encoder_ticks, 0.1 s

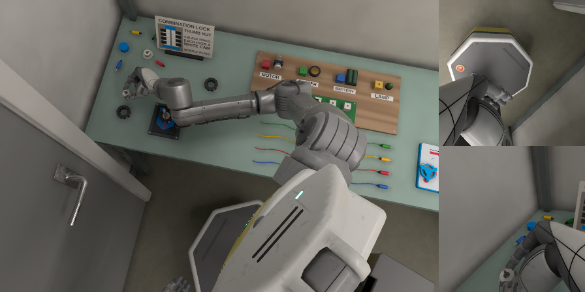R joints 14 35 -37 101 -8 -51 121, 670 -239 862, 51 53 -67, 69 -72 -4, 10, tips 15 29 134, 18 63 135, 7 49 67, -11 46 61. L joints -23 34 -15 89 -95 78 -108, 216 181 728, -13 -99 2, 16 0 99, 104, tips 9 10 133, 25 -112 135, 6 -113 135, -11 -113 131. Torso joints 795. Base. Camera 162 35 1920, 14 -25 -96, -85 -52 1
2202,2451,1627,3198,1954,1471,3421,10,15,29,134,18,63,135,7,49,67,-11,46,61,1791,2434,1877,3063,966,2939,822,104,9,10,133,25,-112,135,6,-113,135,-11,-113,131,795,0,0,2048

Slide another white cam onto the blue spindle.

2206,2530,1596,3218,2034,1571,3379,0,17,44,130,20,49,130,7,49,67,-11,45,61,1792,2434,1877,3061,965,2938,821,104,9,10,133,25,-112,135,7,-113,135,-11,-113,131,795,0,0,2048
